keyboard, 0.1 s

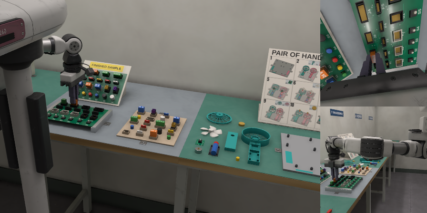R -312 574 1292, -1 100 0, -28 0 -96, 12. Camera 1427, 2 41 91, 100 -5 0

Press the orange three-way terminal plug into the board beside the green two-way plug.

> a1 f4 s1 x12
